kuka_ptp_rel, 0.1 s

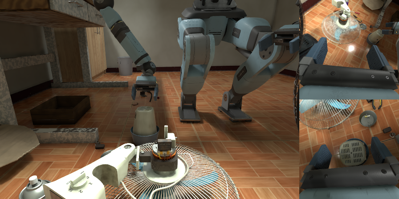R joints -4 55 -78 92 -57 -56 -47, 227 -420 229, 75 -12 -65, -15 -99 0, 94. L joints 12 33 -57 107 59 -24 148, 420 27 454, 32 -85 -42, -93 -36 3, 94. Torso joints 10. Camera 1040 -376 471, -95 -2 -30, -2 100 -2

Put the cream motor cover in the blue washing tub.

R: PTP_REL {A1 -0.32, A2 1.37, A3 0.17, A4 2.34, A5 0.58, A6 -0.64, A7 -0.86}
